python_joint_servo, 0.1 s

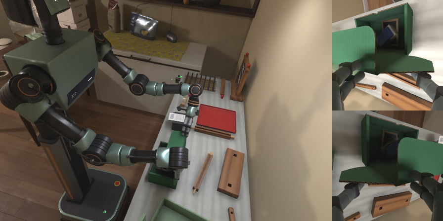R joints 40 -1 66 29 -102 -87, 617 -113 1047, 2 49 -87, -9 87 49, 82, tips 0 -50 146, 12 48 147, -12 49 146. L joints 45 -1 58 29 -101 -93, 629 111 1045, -2 -48 -87, 17 86 -48, 85, tips 0 51 145, 12 -52 146, -12 -49 147. Torso joints 872. Base. Camera 613 -658 1831, -11 75 -65, 97 21 8
right.servo_j([0.695, -0.020, 1.155, 0.512, -1.787, -1.518])
right.gripper.move(0.082)
right.move_thumb(0.000, -0.050, 0.146)
right.move_index(0.012, 0.048, 0.147)
right.move_middle(-0.012, 0.049, 0.146)
left.servo_j([0.778, -0.025, 1.007, 0.498, -1.769, -1.627])
left.gripper.move(0.085)
left.move_thumb(0.000, 0.051, 0.145)
left.move_index(0.012, -0.052, 0.146)
left.move_middle(-0.012, -0.049, 0.147)
torso.move(0.872)
base.move(0.000, 0.000, 0.000)

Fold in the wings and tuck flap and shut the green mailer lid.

right.servo_j([0.573, -0.036, 1.343, 0.473, -1.739, -1.301])
right.gripper.move(0.077)
right.move_index(0.012, 0.042, 0.147)
right.move_middle(-0.012, 0.046, 0.146)
left.servo_j([0.642, -0.034, 1.229, 0.487, -1.736, -1.392])
left.gripper.move(0.083)
left.move_index(0.012, -0.049, 0.147)
